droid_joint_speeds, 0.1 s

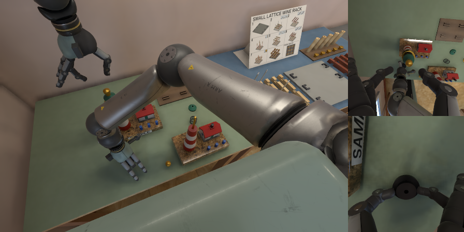R joints 83 -11 -123 81 -59 -1 -21, 408 92 812, -3 -1 -100, -92 -40 3, 43, tips 0 -31 129, 23 102 129, 0 29 130, -23 103 129. L joints 129 9 -129 85 -62 41 -107, 585 77 1165, 1 0 -100, 0 -100 0, 55, tips 0 37 145, 23 -102 129, 0 -36 147, -23 -103 129. Torso joints 818. Base. Head -21 57. Camera 121 -24 1531, 50 -19 -84, -36 -93 0

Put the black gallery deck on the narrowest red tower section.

[-0.13, 0.08, 0.19, -0.03, -0.18, -0.14, -0.13, 0.73, 0.000, 0.010, 0.000, 0.000, 0.000, 0.000, 0.000, -0.020, 0.000, 0.000, 0.000, 0.000, 0.00, 0.00, 0.00, -0.01, 0.00, 0.01, 0.00, 0.56, 0.000, 0.000, 0.000, 0.000, 0.000, 0.000, 0.000, 0.000, 0.000, 0.000, 0.000, 0.000, -0.003, 0.000, 0.000, 0.00, 0.00, 0.00]
